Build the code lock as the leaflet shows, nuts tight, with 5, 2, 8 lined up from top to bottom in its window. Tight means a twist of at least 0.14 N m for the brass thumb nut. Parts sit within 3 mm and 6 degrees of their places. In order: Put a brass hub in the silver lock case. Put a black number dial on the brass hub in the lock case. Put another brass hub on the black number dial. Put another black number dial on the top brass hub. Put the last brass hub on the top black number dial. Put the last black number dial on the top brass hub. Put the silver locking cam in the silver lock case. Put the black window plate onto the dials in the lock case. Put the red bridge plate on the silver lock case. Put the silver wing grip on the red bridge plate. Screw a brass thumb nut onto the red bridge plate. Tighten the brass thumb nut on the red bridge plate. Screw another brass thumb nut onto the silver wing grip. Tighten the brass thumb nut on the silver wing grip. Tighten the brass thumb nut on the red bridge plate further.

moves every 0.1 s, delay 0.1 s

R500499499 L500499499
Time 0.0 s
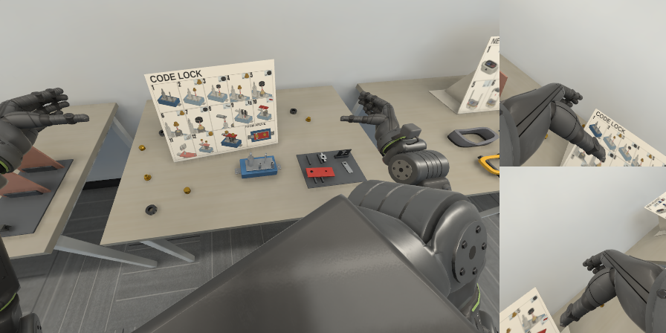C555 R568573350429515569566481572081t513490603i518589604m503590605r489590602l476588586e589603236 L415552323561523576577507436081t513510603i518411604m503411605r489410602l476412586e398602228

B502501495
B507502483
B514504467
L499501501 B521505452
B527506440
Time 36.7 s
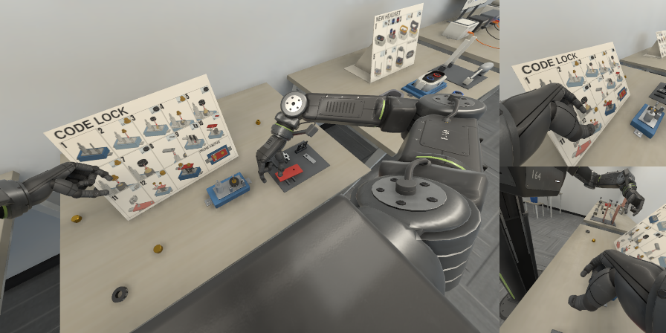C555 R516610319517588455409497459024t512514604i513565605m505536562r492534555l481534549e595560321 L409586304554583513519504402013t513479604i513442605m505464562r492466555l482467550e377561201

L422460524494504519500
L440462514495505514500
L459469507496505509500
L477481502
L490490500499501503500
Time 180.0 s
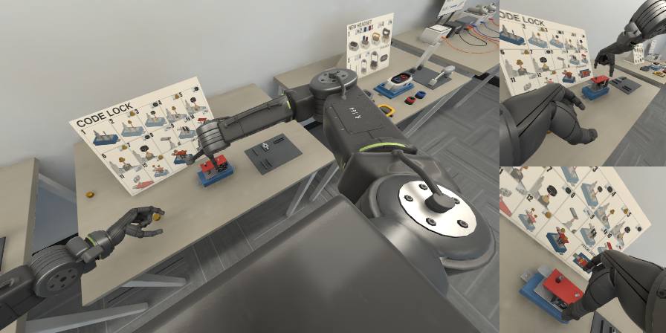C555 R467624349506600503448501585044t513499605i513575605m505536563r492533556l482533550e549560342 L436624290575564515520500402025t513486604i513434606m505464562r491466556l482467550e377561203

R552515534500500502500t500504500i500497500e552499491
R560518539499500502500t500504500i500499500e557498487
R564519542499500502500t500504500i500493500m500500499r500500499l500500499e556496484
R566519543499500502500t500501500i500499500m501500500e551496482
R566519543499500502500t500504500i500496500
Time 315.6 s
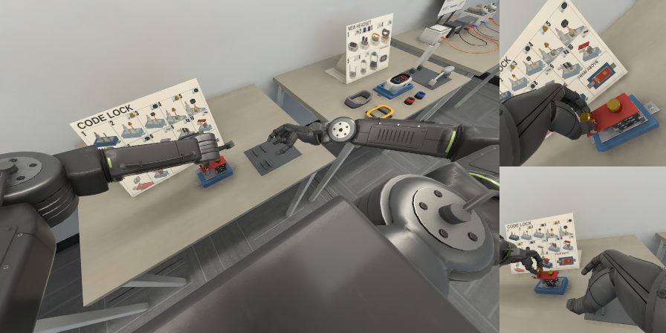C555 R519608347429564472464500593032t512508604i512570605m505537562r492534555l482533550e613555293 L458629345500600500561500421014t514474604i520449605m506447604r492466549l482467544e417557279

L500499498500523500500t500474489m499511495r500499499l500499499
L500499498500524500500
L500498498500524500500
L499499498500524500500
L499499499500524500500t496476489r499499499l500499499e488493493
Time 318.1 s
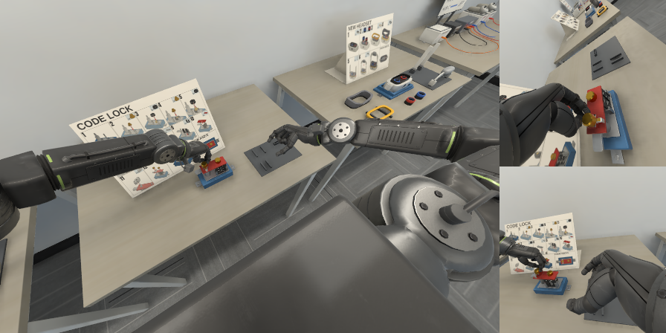C555 R519608347428564472464500593032t512508604i512570605m505537562r492534555l482533550e613555292 L458629345500600500442500419000t503456597i519451605m505452604r491464547l482465542e404554270

L500500494499508499500m500512494
Lt511490496i497516494
L500500493499502500500
Li498517493m498513494
hold
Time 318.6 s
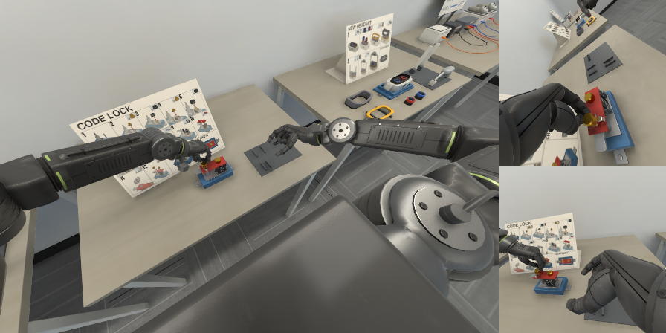C555 R519609347429564472464500593032t512508604i512570605m505537562r492534555l482533550e613555292 L458629345500600501435501424000t504454597i518451606m507451604r491464547l482465542e404556270

Li498517493
Lt510491496
Lt510494498i499515494m498511495r500500501l500501501
Lt506508503i502505497m499502498r500500503
Lt504522506i502493499m499491500r500502506l501503505
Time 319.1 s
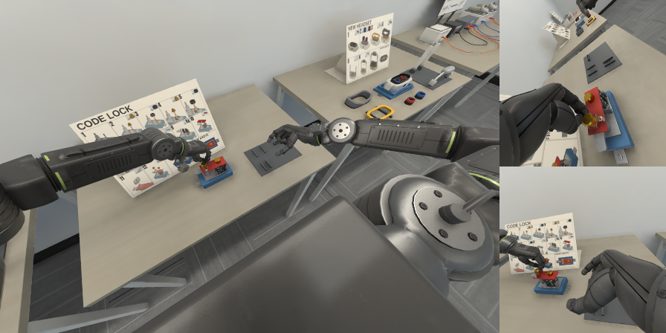C555 R519608347429564472464500593032t512508604i512570605m505537562r492534555l482533550e613555292 L458629345500600501435501424000t504454597i518450606m506451605r491464547l481465543e403556270

Lt505527507i502489500m500489500r500502507l501502506
Lt507532508i501489500
Lt509534507i501493500m500495500
Lt514523502i500498499r500500501l500500501
Lt505503500l500500501
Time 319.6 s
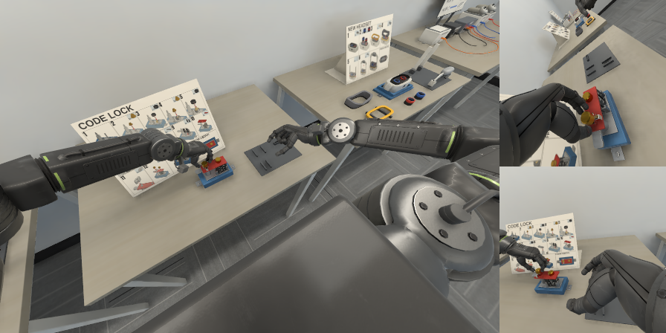C555 R519608347429564472464500593032t512508604i512570605m505537562r492534555l482533550e614555294 L458629345500600500435500424035t511486604i520439605m506440605r491466555l482467549e404556271

Lt501494500i500501500
Lt498491500
Lt498494500
hold
L500499499
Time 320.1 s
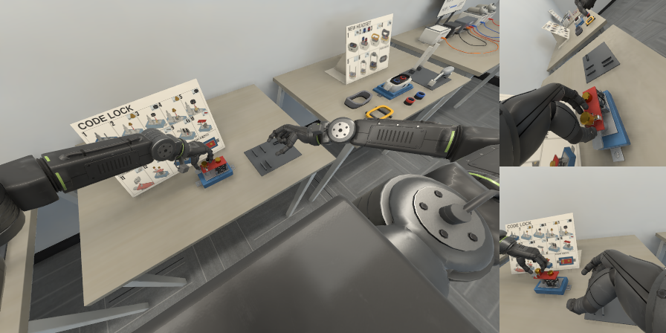C555 R519608347429564472464500593032t512508604i512570605m505537562r492534555l482533550e613555294 L458629344500600500435500424031t513483604i520439605m506439605r491466555l482467550e404556271

hold
hold
hold
hold
L500500498500495500500
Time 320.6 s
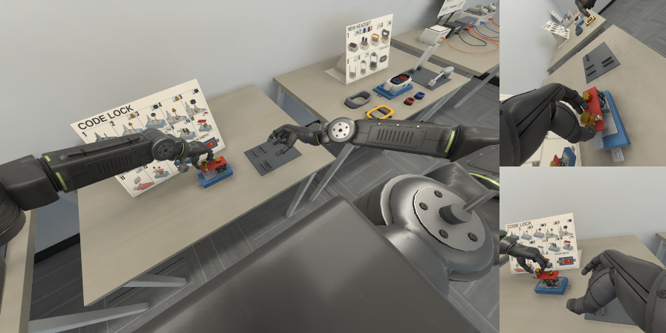C555 R519608347429564472464500593032t512508604i512570605m505537562r492534555l482533550e613555294 L458629345500600500435500424030t513482604i520440605m506439605r491466555l482467550e404556271

L500500498500490500500t500493499i500503500m500503500
L500500498500482500500t500499500i500502500m500501500e501496502
L500499498500475500500t500494499i500503499m500502499
L500499499500469500500t501487497i499507499m499507498r500500498l500499498
L500498500501466500500t500498500i500501500m500501500r501500500l501500500
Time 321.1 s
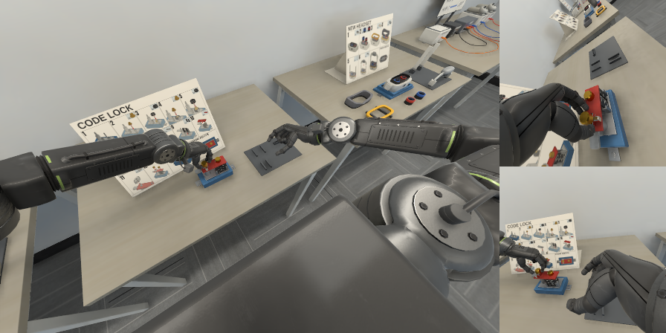C555 R519607347429564472464500593032t512508604i512570605m505537562r492534555l482533550e614555293 L458628344500600499452499412023t513478604i520443605m506442604r491466555l482467550e404553271

L500499500501466500500t500504501i500498501m500499501r500500501l500500501
L501499500501469500500t500507502i500496501m500497502l500500501
L501499500501475500500t500505501m500498501
L500499500501482500500t500502500i500499500
L500499499501489500500
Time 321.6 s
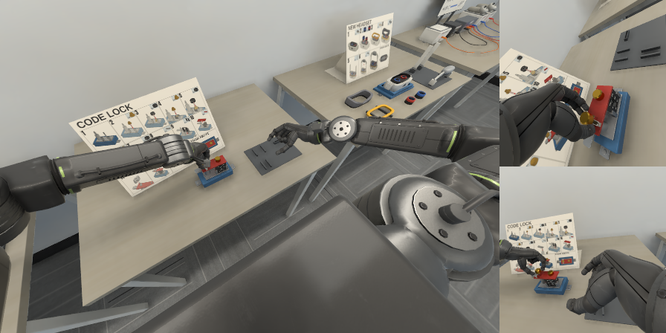C555 R519607347429564472464500593032t512508604i512570605m505537562r492534555l482533550e614554293 L458628345500600500492500400027t512481605i520441606m505441606r492466556l482467550e405557272

hold
hold
hold
hold
hold
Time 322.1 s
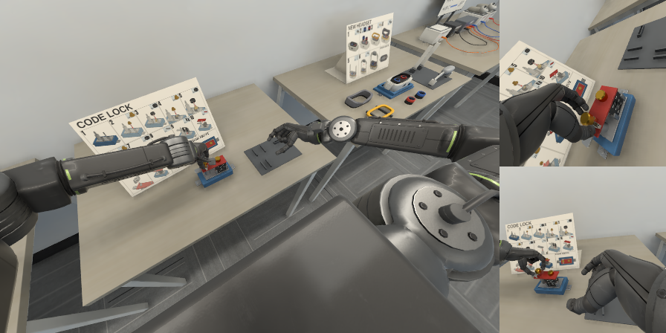C555 R519607347429564472464500593032t512508604i512570605m505537562r492534555l482533550e614554293 L458628345500600500499500400027t513480604i520441605m505441605r492466556l482467550e406558272

Lt500498500i500502500m500503500
Lt500495500i500505500m500505500
Lm500505500
Lt500496500i500505500m500506500
Lt500499500i500505500m500506500
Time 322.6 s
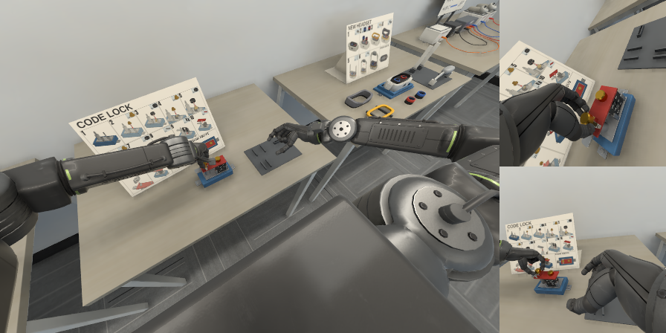C555 R519607347429564472464500593032t512508604i512570605m505537562r492534555l482533550e614554293 L458628345500600500499500400019t513477604i520446605m505446606r492466556l482467550e406558272

Lt500501500i500505500m500501500
Li500506500m500500499
Lt501490497i499504498m500506497r500500499
Lt502480494i498508496m499511495r500500497l501500498
Lt502479493i498509496m499512495
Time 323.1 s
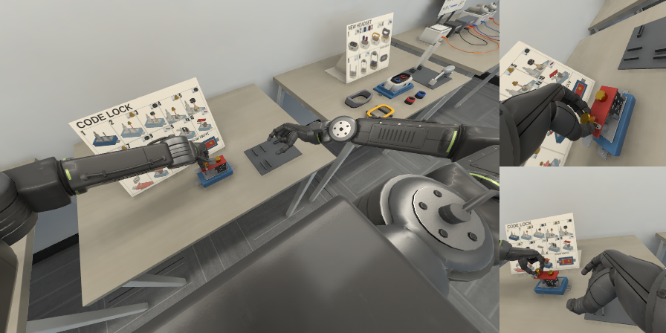C555 R519607347429564472464500593032t512508604i512570605m505537562r492534555l482533550e614554293 L458628345500600500499500400015t513476604i520449605m505448605r492466555l482467549e406558272

Lt502481494
Lt501482494r500500498l501500498
Lr500500498
Lr500500498l500500498
hold
Lr500500498l500500498
hold
L499499498500503500500
L499499498500508500500r500499498l500499499
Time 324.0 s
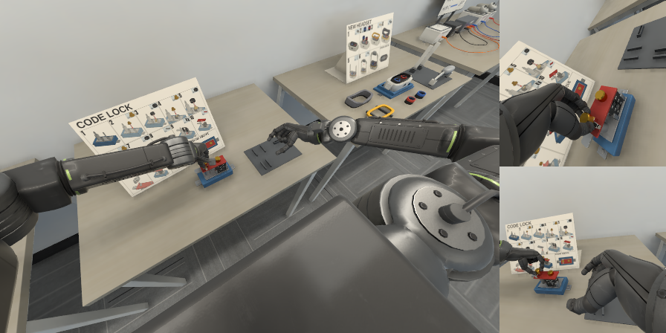C555 R519607347429564472464500593032t512508604i512570605m505537562r492534555l482533550e613554293 L458628345500600500498500400013t513475604i520450605m505448605r492466550l482467545e406558272

L499499498500513500500t501481493m500512495l500499499
L499499498500515500500t501478492i498511496m500513495
L499499498500516500500t501476490i498512495m500514494r500499499l500499499
L499499498500515500500t500474489
L499499498500515500500i498513495m499514493
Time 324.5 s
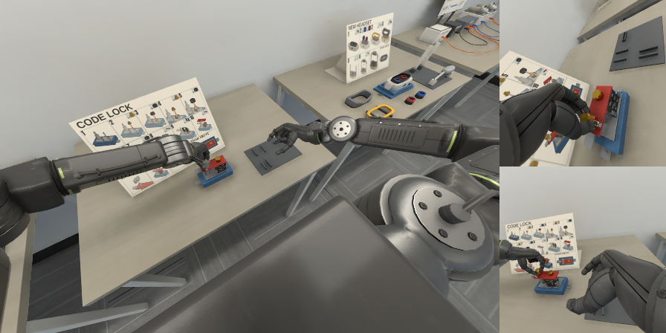C555 R519607347429564472464500593032t512508604i512570605m505537562r492534555l482533550e614554293 L458628345500600500479500402013t515474604i520449605m505449605r492465548l482465543e404556271

L500499498500515500500t498475489r500499499
L500499498500515500500
L499499498500514500500e500491500
L499498498500514500500t496476489
L499499498500514500500
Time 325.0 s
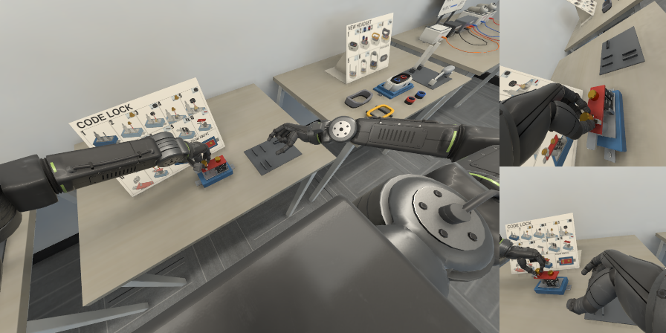C555 R519608347429564472464500593032t512508604i512570605m505537562r492534555l482533550e613555293 L458629345500600500460500408011t516473604i520449605m503449605r492464547l482465543e404554271

L499499499500514500500
L499498499500514500500t494477490
L499498499500515500500
L499498498500515500500
L499499498500513500500t492477490m502514493
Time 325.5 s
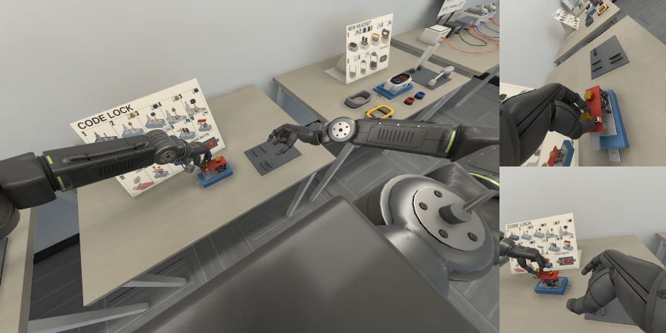C555 R519608347429564472464500593032t512508604i512570605m505537562r492534555l482533550e613555293 L458629345500600500442500418011t517473604i520450605m503450605r492464547l482465543e404554271

L499499499500510500500
L500499498500507500500t490477490
hold
Lt488477489m500513493
hold
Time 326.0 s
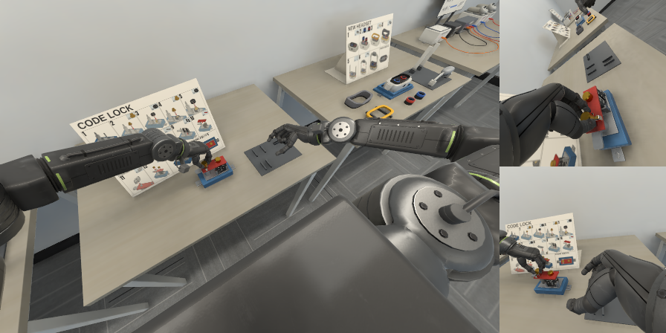C555 R519608347429564472464500593032t512508604i512570605m505537562r492534555l482533550e613555293 L458629345499600501435500424011t518473604i520449605m504449605r492464547l482465543e404556271

Lt487477489
hold
Lt493481492i498510496m501513494
L499499499t497493498i499504499m501505498
Lt501500500i500499500m500499500
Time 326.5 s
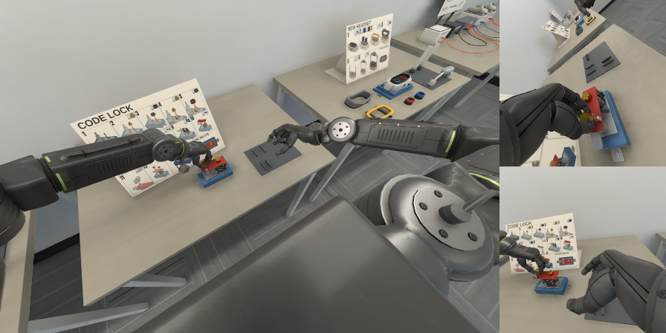C555 R519608347429564472464500593032t512508604i512570605m505537562r492534555l482533550e613555293 L458629345500600501435500424012t516474604i520449605m504449605r492464547l482465543e403556271

Lt500501500i500499500
Lt499502500i500498500m499498500
Lt499502500i500498500m500498500
Lt499505500i500494500m500494500r500500501l500500501
Lt497505500i499494500m501495500r500500503l500500502
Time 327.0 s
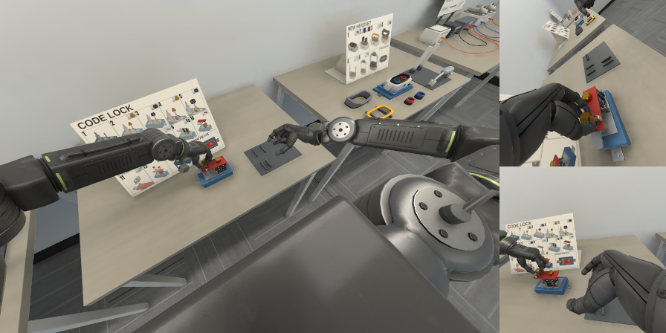C555 R519608347429564472464500593032t512508604i512570605m505537562r492534555l482533550e613555293 L458629345500600500435500424019t517477604i521445606m503445606r492464547l482465543e404556271

Lm501496500r500501503l500501502
Lt497501501i499499500r500502505l501502505
Lm501500500r500501503l500501503
Lr499500503l500500503
Lr500500502l500500501
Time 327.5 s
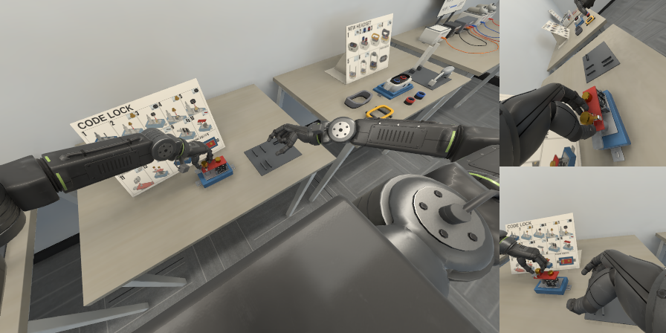C555 R519608347429564472464500593032t512508604i512570605m505537562r492534555l482533550e613555293 L458629345500600500435500424026t513480605i519442606m505441606r492466553l482467548e404556271

L500499499500497499500r500500502l500500501
L500499499500492499500l500500501
L500499498500485500500r500500501
L500499498500479500500e502494503
L500499498500474500500r500501501l501501501
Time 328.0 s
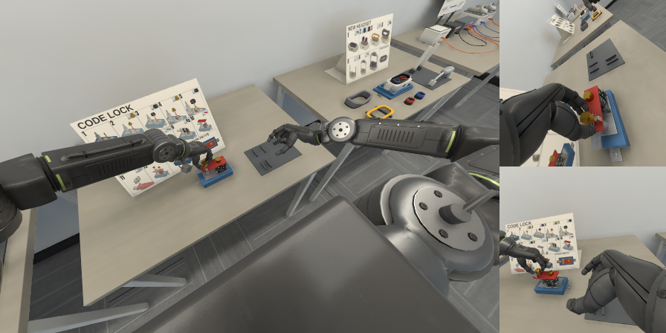C555 R519608347429564472464500593032t512508604i512570605m505537562r492534555l482533550e614555293 L458629345500600500445500416026t513480605i519442606m505441606r492466555l482467549e404554271

L500499499500471500500
L500498499500469500500
L501499500501468500500
L500499500501467500500
L500499500501467500500
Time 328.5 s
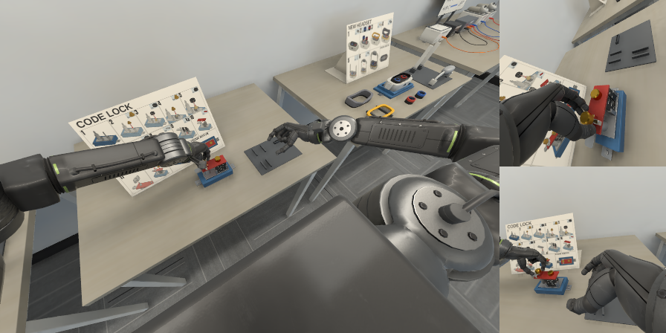C555 R519607347429564472464500593032t512508604i512570605m505537562r492534555l482533550e614554293 L458628345500600499485499401026t513480605i519442606m505441606r492467555l482468550e405556272

L500499499501469500500
L500499499501473500500
L501499498500479500500
L500500498500485500500
L500500498500491500500
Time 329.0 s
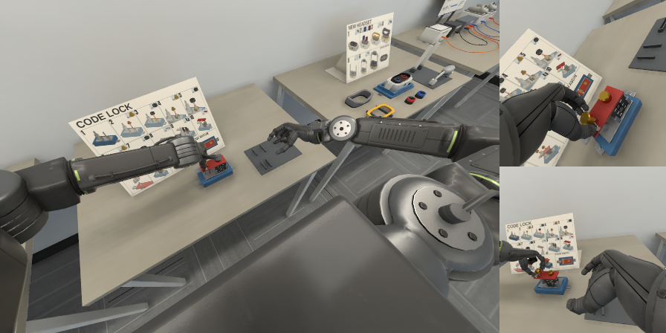C555 R519607347429564472464500593032t512508604i512570605m505537562r492534555l482533550e614554293 L458628345500600500521500402026t513480605i519442606m505441606r492467555l482468550e408560274

hold
hold
L500499499
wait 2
Lt499493500i500506500m500506500
hold
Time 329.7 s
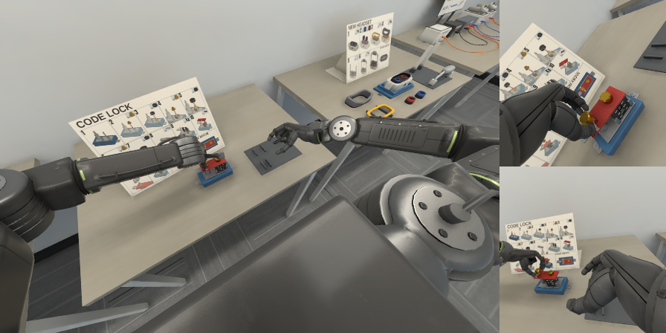C555 R519607347429564472464500593032t512508604i512570605m505537562r492534555l482533550e614554293 L458628345500600500524500403026t513480605i519442606m505442606r492467555l482468550e409560274

Li500506500m500506500
Lt500498499i500506499m500501499
Lt501489496i500505498m500505497
Lt502478492i499509496m500510495r500500498l500500498
Lt502476491i498510496m500511495
Lt502479492i498509497m500510496r500500497l501500498
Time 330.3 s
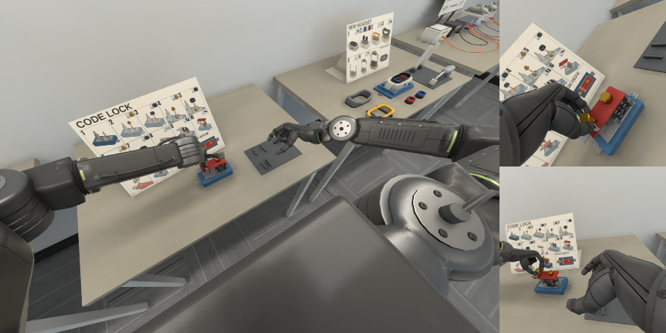C555 R519607347429564472464500593032t512508604i512570605m505537562r492534555l482533550e614554293 L458628345500600500524500403014t512474604i520448605m505447605r492467555l482468549e409560274

Ll501500498
Lr500500498
Lt503480493r500500498l500500498
hold
Lr500500498l500500498
hold
Lr500500498l500499498
L499499499500506500500
L499499499500513500500
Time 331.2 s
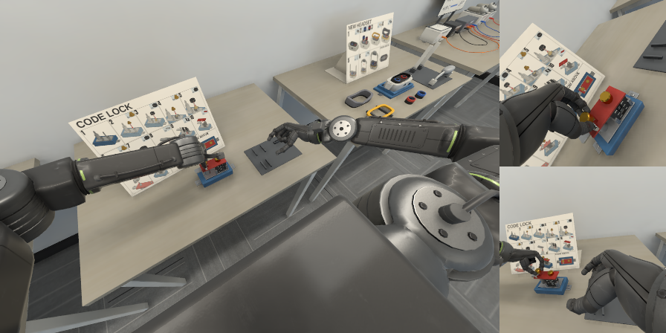C555 R519607347429564472464500593032t512508604i512570605m505537562r492534555l482533550e614554293 L458628345500600500524500403014t512474604i520448605m505447605r492467549l482467544e409560274

L499499499500519500500r500499499l500499499e492493495
L500499499500521500500t502478492m499510496
L500499498500520500500t501479492
L500499498501519500500m500509497r499499499l500499499
L500499498501518500500t499480493
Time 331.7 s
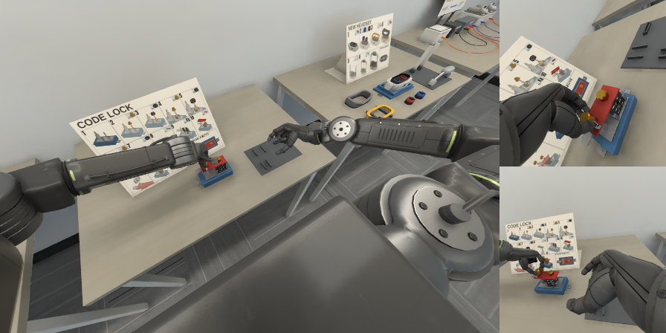C555 R519607347429564472464500593032t512508604i512570605m505537562r492534555l482533550e614555293 L458628345500600500499500400013t516473604i520448605m504448605r492466548l482466543e406559272

L500499499500517500500t498479492i499510497
L500499498500516500500t497476490i498511496m500511495r500499499
L499499499500515500500t496481493i499509497m500509496
L499499499500515500500t496480492m500510496r500499500e499492500
L499499499500515500500t496477490i499511496m500511495r500499500
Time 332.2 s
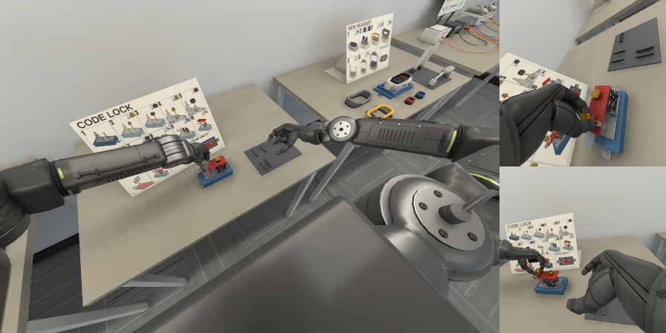C555 R519607347429564472464500593032t512508604i512570605m505537562r492534555l482533550e613554293 L458628345500600500476500403012t517473604i520449605m505447605r492465547l482465542e404557271

L499499499500515500500t496475489i498512496m499512495
L499498498500514500500t495474488i498512495m499512494
L499498498500514500500
L499498499500514500500t494474488m500512494
L499498499500514499500
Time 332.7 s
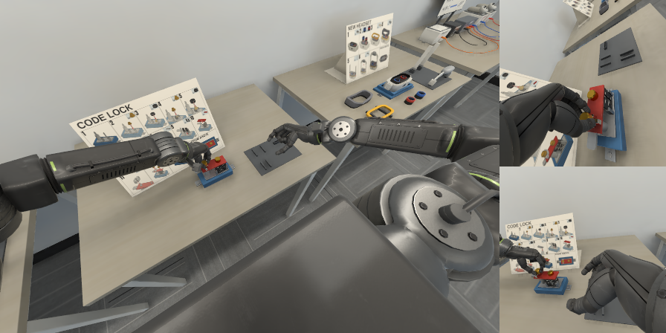C555 R519607347429564472464500593032t512508604i512570605m505537562r492534555l482533550e613554293 L458629345499600500457500410010t518471604i521449605m504448605r492464547l482465542e403554271

L499498499500514499500t493475489
L499498499500515500500
L499498499500514500500t491476489m501513494
L499498499500512500500e500504499
L499498499500510500500t488477488
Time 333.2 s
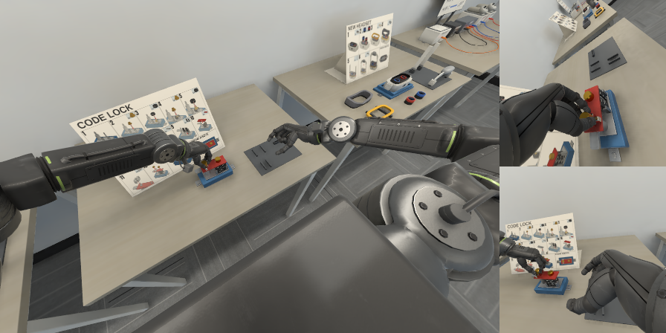C555 R519607347429564472464500593032t512508604i512570605m505537562r492534555l482533550e613554293 L458629345500600500440500420009t520470604i521450604m503448605r492464547l482465542e403555271

hold
Lt486477488
hold
hold
hold
Lt494487495i499506498m501507497
